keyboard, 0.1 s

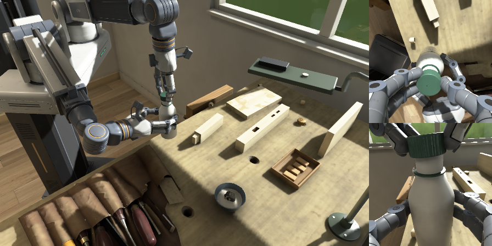R -57 533 678, 73 19 65, 67 -1 -75, 46, tips 0 -30 145, 12 33 146, -12 33 146. L -54 450 677, 0 100 0, 38 -1 -93, 22, tips 0 20 144, 12 -18 146, -12 -21 147. Camera 680, 0 64 77, 100 0 0

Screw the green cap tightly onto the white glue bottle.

R> x15 L> d1 f2 x15
